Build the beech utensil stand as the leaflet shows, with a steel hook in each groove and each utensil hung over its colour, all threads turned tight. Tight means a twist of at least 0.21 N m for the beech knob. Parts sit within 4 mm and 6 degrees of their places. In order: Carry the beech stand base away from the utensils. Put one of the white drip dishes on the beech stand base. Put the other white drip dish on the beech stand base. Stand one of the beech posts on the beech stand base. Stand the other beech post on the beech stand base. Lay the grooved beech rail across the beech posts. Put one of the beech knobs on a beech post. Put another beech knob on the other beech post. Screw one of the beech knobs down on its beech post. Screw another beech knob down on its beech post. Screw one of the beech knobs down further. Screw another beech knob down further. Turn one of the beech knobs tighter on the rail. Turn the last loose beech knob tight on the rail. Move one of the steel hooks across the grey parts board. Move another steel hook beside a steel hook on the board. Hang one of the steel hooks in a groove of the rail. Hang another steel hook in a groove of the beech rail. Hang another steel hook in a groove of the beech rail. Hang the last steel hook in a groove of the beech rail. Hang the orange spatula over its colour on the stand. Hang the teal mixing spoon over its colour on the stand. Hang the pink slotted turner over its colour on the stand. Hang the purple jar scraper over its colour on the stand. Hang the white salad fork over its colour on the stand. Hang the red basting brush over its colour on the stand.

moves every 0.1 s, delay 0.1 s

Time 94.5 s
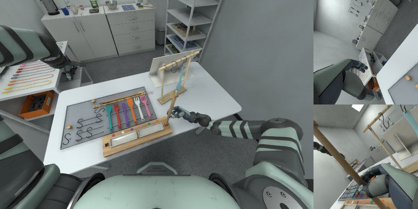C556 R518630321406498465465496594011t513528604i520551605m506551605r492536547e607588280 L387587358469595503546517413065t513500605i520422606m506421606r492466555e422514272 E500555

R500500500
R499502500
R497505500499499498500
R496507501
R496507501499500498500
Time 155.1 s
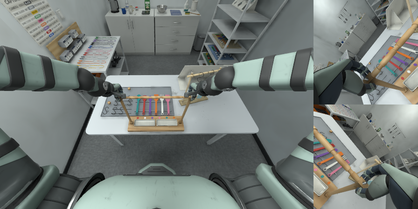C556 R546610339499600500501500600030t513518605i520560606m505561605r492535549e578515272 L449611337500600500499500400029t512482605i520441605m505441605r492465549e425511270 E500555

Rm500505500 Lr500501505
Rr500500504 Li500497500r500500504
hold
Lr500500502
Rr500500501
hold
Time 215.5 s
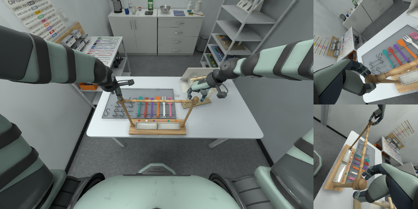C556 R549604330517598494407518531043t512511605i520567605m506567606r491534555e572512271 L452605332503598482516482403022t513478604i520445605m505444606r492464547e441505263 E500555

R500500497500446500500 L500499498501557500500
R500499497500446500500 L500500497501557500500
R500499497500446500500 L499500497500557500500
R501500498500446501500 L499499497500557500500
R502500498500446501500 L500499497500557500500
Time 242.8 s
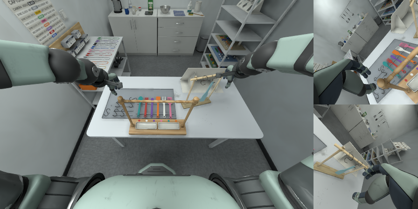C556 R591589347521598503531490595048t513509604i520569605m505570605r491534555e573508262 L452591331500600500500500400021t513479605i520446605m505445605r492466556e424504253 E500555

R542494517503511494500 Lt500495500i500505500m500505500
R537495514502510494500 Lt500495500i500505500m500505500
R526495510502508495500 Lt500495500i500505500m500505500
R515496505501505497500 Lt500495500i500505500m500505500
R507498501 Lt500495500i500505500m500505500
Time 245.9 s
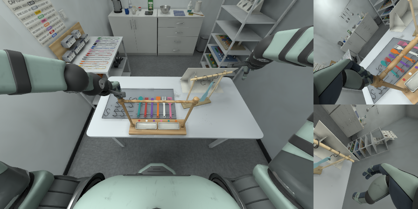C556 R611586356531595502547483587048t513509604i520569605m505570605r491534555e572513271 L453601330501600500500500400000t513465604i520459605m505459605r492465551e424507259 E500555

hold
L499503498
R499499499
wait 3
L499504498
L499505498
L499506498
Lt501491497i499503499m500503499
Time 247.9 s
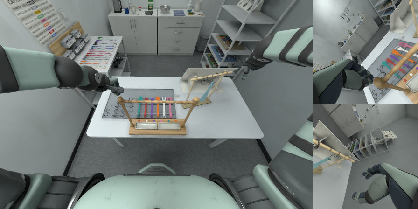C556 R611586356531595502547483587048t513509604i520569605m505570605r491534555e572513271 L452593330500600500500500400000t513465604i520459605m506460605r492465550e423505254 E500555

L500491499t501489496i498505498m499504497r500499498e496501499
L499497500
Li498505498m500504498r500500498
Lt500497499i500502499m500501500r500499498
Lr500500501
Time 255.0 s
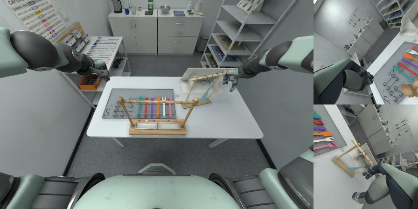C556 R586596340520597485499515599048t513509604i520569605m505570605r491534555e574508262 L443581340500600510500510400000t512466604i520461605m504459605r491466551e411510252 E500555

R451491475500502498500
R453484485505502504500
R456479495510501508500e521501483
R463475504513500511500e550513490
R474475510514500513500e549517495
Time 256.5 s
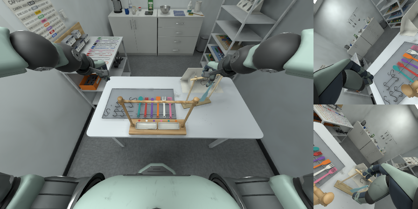C556 R555581339500600510502490600048t513509604i520569605m505570605r491534555e585509251 L443580340500600510500510400000t512466604i520461605m504459605r491466551e411510252 E500555

hold
hold
hold
Lt500497499 B500499500
B501496500
B501491500
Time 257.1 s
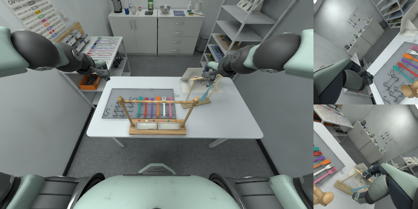C556 R556581339500600510502490600048t513509604i520569605m505570605r491534555e586510252 L443580340500600510500510400000t512466604i520461605m504459605r491466551e412510252 E500555

B502485500
L503499499 B503480499
B504474499
Li501498500 B505469499
B505464500
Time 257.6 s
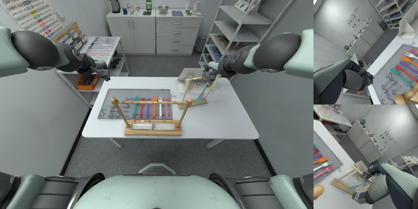C556 R556581339500600510502490600048t513509604i520569605m505570605r491534555e586510252 L443580340500600510500510400000t512466604i520461605m504459605r491466551e412510253 E500555

R502500499 B506460499
B506455499
B507452499
B508447499
B509444499
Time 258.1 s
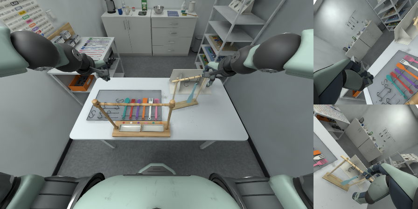C556 R556581339500600510502490600048t513509604i520569605m505570605r491534555e586510252 L443581340500600510500510400000t512466604i520461605m504459605r491466551e412510253 E500555

B509441499
B509438499
B509436498
B510434498
B510432498
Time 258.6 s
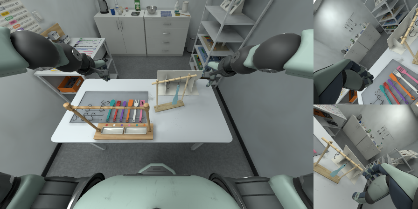C556 R556581339500600510502490600048t513509604i520569605m505570605r491534555e586510252 L443580340500600510500510400000t512466604i520461605m504459605r491466551e412510252 E500555

B510431499
B510430499
B511430499
Li500499500 B511430498
B510431498
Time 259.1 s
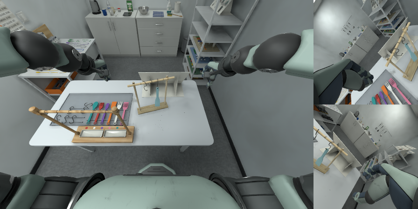C556 R555581339500600510502490600048t513509604i520569605m505570605r491534555e585510252 L443580340500600510500510400000t512466604i520461605m504459605r491466551e411510252 E500555

B510431499
B510433499
B509435499
B509438498
B509440499
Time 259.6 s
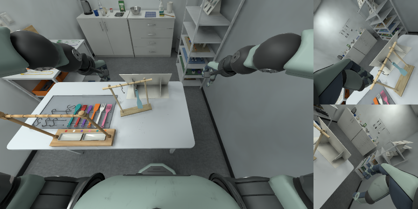C556 R555581339500600510502490600048t513509604i520569605m505570605r491534555e585510251 L443580340500600510500510400000t512466604i520461605m504459605r491466551e411510252 E500555

B509443499
B508447499
B507450499
B506454499
B506459499
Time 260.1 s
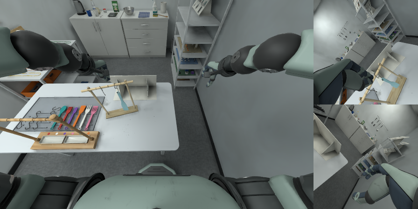C556 R555581339500600510502490600048t513509604i520569605m505570605r491534555e585510251 L443580340500600510500510400000t512466604i520461605m504459605r491466551e411510252 E500555

B506463499
B505468499
B504473499
Li501498500 B503479500
B502484500
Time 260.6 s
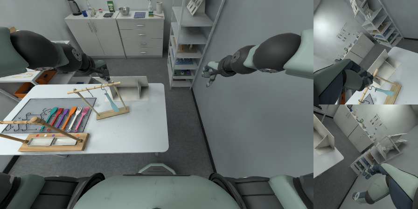C556 R555581339500600510502490600048t513509604i520569605m505570605r491534555e584510251 L443580340500600510500510400000t512466604i520461605m504459605r491466551e410510252 E500555

B501490500
B501495500
B501498502
B500496507
B500491514
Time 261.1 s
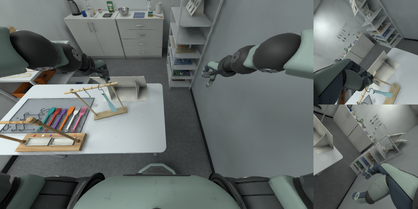C556 R556581339500600510501490600048t513509604i520569605m505570605r491534555e586510252 L443580340500600510500510400000t512466604i520461605m504459605r491466551e412510252 E500555

B500486521
B500483528
B500479535
B501475541
B501471547
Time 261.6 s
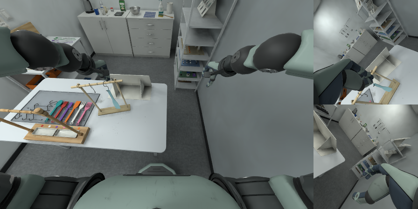C556 R556581339500600510502490600048t513509604i520569605m505570605r491534555e586510252 L443580340500600510500510400000t512466604i520461605m504459605r491466551e412510253 E500555

B501469552
B502466557
B502462562
B502458568
Li500499500 B502456572
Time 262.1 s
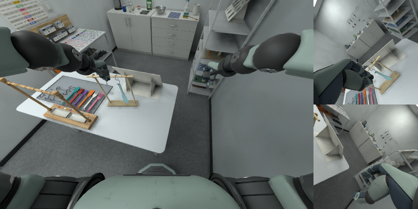C556 R556581339500600510502490600048t513509604i520569605m505570605r491534555e586510252 L443581340500600510500510400000t512466604i520461605m504459605r491466551e412510252 E500555

B503455575
Lt500496499 B503453578
B503451581
B503450583
B504449585
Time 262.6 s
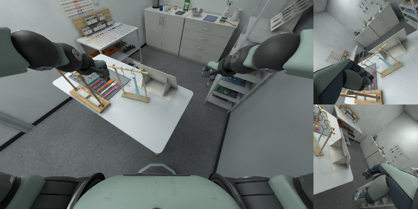C556 R556581339500600510502490600048t513509604i520569605m505570605r491534555e586510252 L443581340500600510500510400000t512466604i520461604m504459605r491466551e412510253 E500555

B504448586
B504448586
B504448587
B504448585
B503448585
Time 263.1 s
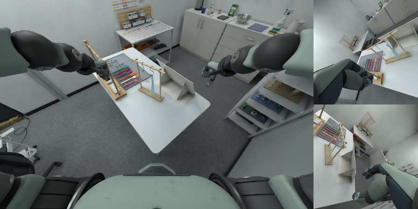C556 R556581339500600510502490600048t513509604i520569605m505570605r491534555e585510252 L443580340500600510500510400000t511466604i520461604m504459605r491466551e411510253 E500555

Lt500497499 B503450583
B503452580
B503453577
B503455574
B503458570
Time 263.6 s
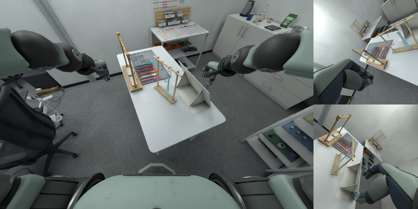C556 R555581339500600510502490600048t513509604i520569605m505570605r491534555e585510252 L443580340500600510500510400000t511466604i520461604m504459605r491466551e411510253 E500555

B502460566
B502463562
B501466557
B501469551
B501472545
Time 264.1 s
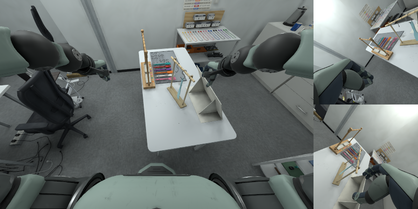C556 R555581339500600510502490600048t513509604i520569605m505570605r491534555e585510252 L443580340500600510500510400000t511466604i520461604m504459605r491466551e411510252 E500555

B501476540
B500480533
B500484527
B500488520
B500492514
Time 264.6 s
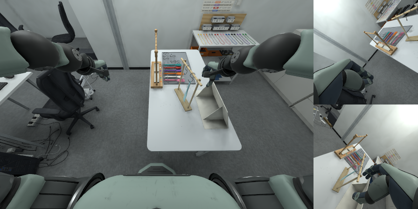C556 R555581339500600510502490600048t513509604i520569605m505570605r491534555e585510252 L443580340500600510500510400000t511466604i520461604m504459605r491466551e411510252 E500555

hold
hold
Li501498501
hold
hold
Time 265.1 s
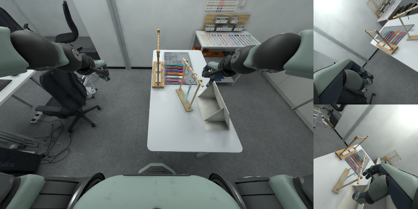C556 R556581339500600510502490600048t513509604i520569605m505570605r491534555e586510252 L443580340500600510500510400000t512465604i520459605m504459605r491466551e412510252 E500555

hold
hold
Li499501499 B500498500
B500492500
B500485500
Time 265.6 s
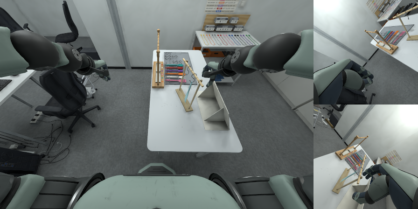C556 R556581339500600510502490600048t513509604i520569605m505570605r491534555e586510252 L443581340500600510500510400000t512465604i520459605m505459605r491466551e412510252 E500555

B500477500
B500470499
B500464499
Li499502500 B501458499
B501452500
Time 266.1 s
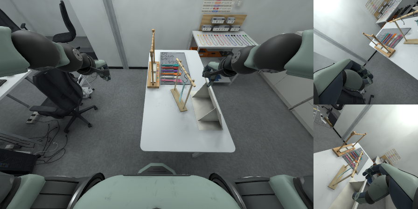C556 R556581339500600510502490600048t513509604i520569605m505570605r491534555e586510252 L443580340500600510500510400000t512465604i520459605m505459605r491466551e412510252 E500555

B501447500
B500443499
B500439499
B500436499
B501434499
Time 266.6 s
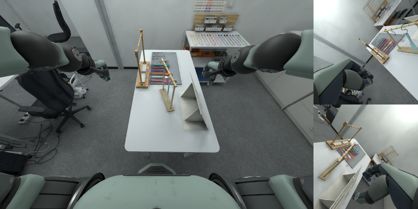C556 R556581339500600510502490600048t513509604i520569605m505570605r491534555e586510252 L443580340500600510500510400000t512465604i520459605m505459605r491466551e412510252 E500555

B501432499
B500432499
B500432499
B501434499
B501435500
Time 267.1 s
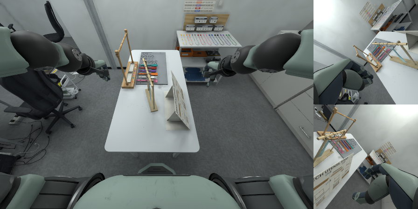C556 R555581339500600510502490600048t513509604i520569605m505570605r491534555e585510252 L443580340500600510500510400000t512465604i520459605m505459605r491466551e411510252 E500555

B500438500
B500442499
B500446499
B501449499
B501454499
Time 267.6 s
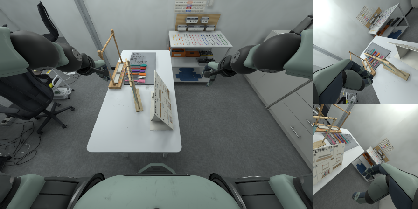C556 R555581339500600510502490600048t513509604i520569605m505570605r491534555e585510252 L443580340500600510500510400000t512465604i520459605m505459605r491466551e411510252 E500555

B500461499
B500467500
B500474500
B500481500
B500489500
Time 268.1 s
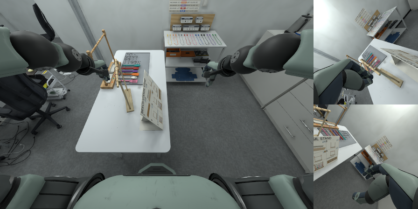C556 R555581339500600510502490600048t513509604i520569605m505570605r491534555e584509252 L443580340500600510500510400000t512465604i520459605m505459605r491466551e410510252 E500555

B500495500
B500497503
B500495509
B501490517
B501485524
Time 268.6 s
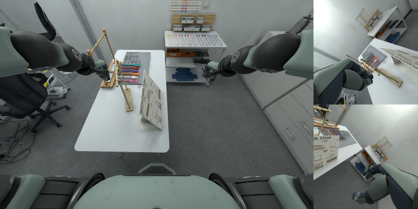C556 R556581339501600510502490600048t513509604i520569605m505570605r491534555e587510252 L443581340500600510500510400000t512465604i520459605m505459605r491466551e413510252 E500555

B501481531
B500477537
B501473543
B501469549
B502467554
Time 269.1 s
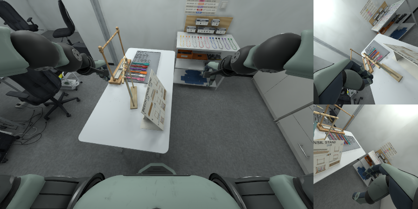C556 R556581339500600510502490600048t513509604i520569605m505570605r491534555e586510252 L443580340500600510500510400000t512465604i520459605m505459605r491466551e412510252 E500555

Lt499497499 B502464560
B503461565
B503457570
B504455573
B504453576
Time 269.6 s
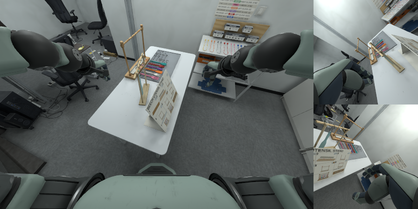C556 R556581339500600510502490600048t513509604i520569605m505570605r491534555e586510252 L443580340500600510500510400000t512465604i520459605m505459605r491466551e412510253 E500555

B504451580
B504450582
B505449584
B505448585
Lt500497499 B504447586
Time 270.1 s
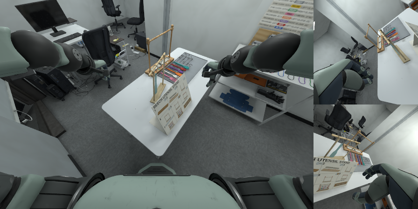C556 R556581339500600510502490600048t513509604i520569605m505570605r491534555e585510252 L443580340500600510500510400000t512465604i520459605m505459605r491466551e411510253 E500555

B504447586
B505448586
B505449585
B504449583
B504450582
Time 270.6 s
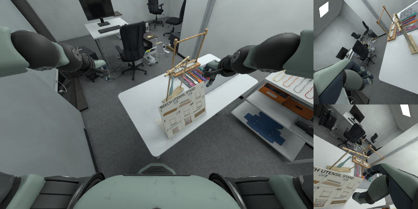C556 R556581339500600510502490600048t513509604i520569605m505570605r491534555e585510252 L443580340500600510500510400000t512465604i520459605m505459605r491466551e411510253 E500555

B504452578
B504454575
B503456572
B503458568
B503461564
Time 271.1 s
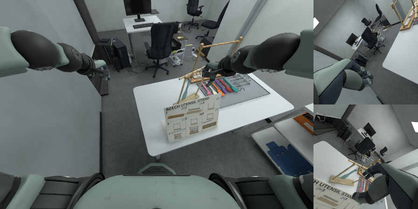C556 R555581339500600510502490600048t513509604i520569605m505570605r491534555e585510252 L443580340500600510500510400000t512465604i520459605m505459605r491466551e411510253 E500555

B502465558
B502468552
B501471547
B501475541
B501479534
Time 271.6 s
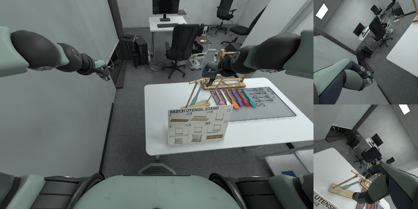C556 R555581339500600510502490600048t513509604i520569605m505570605r491534555e585510252 L443580340500600510500510400000t512465604i520459605m505459605r491466551e411510252 E500555

B501483527
B500488521
B500492515
B500496507
B501497502
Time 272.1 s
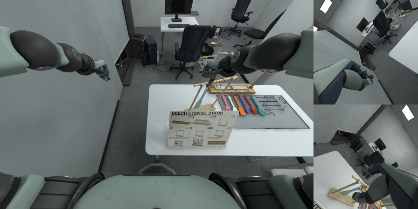C556 R555581339500600510502490600048t513509604i520569605m505570605r491534555e585510252 L443580340500600510500510400000t512465604i520459605m505459605r491466551e411510252 E500555

B502494500
B504489500
B505483500
B507477499
B509471499
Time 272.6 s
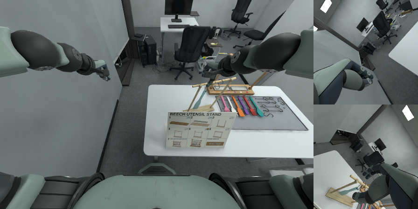C556 R556581339501600510502490600048t513509604i520569605m505570605r491534555e587510252 L444581340500600510500510400000t512465604i520459605m505459605r491466551e413510253 E500555

B512466500
B513462500
B514457500
B516453500
B517449500
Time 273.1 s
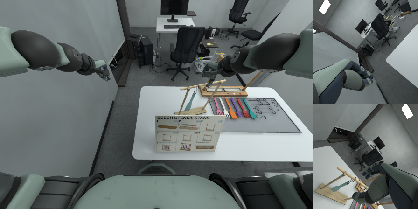C556 R556581339500600510502490600048t513509604i520569605m505570605r491534555e586510252 L443581340500600510500510400000t512465604i520459605m505459605r491466551e412510253 E500555

B518445499
B519441499
B521438499
B522437500
B522434500
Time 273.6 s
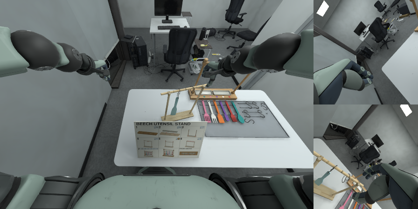C556 R556581339500600510502490600048t513509604i520569605m505570605r491534555e585510252 L443580340500600510500510400000t512465604i520459605m505459605r491466551e411510253 E500555

B522432500
B523431499
B523431499
B523430499
B523430500
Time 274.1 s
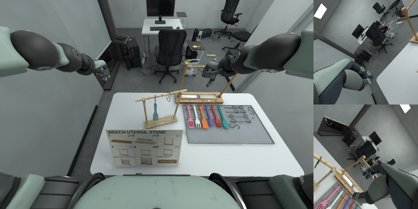C556 R556581339500600510502490600048t513509604i520569605m505570605r491534555e586510252 L443580340500600510500510400000t512465604i520459605m505459605r491466551e411510252 E500555

B523431500
B523432499
B522434499
B521436499
B520439500
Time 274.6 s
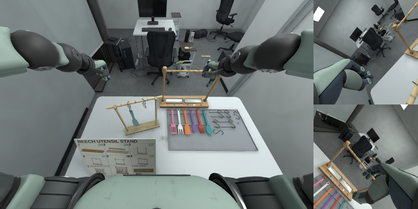C556 R555581339500600510502490600048t513509604i520569605m505570605r491534555e585510251 L443580340500600510500510400000t512465604i520459605m505459605r491466551e411510252 E500555

B519443500
B519445500
B517449499
B516453499
B514458500
